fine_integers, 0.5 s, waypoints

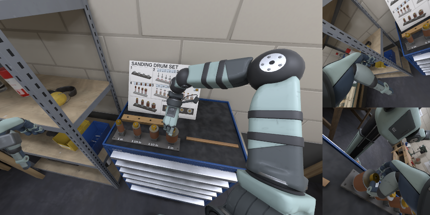R 410 -203 103, -1 0 -100, -73 68 0, 11, tips 14 22 90, 16 55 91, 5 36 59, -9 34 53. L 399 200 271, 1 -1 -100, -100 0 -1, 81, tips 13 10 103, 18 -89 104, 3 -89 105, -11 -90 102. Base. Camera 131 -30 548, 67 -29 -68, -39 -92 0
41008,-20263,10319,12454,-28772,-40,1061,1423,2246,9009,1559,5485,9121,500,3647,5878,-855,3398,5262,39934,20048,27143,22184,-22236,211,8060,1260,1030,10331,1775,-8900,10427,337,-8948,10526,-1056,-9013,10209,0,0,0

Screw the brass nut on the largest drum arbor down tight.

40942,-20631,10339,-3267,-31247,20,0,1509,3162,8691,1675,4434,8697,502,3649,5500,-855,3400,4974,39854,19770,27221,22203,-22257,186,8060,1259,1028,10332,1776,-8899,10427,337,-8948,10526,-1057,-9014,10208,5,3,3
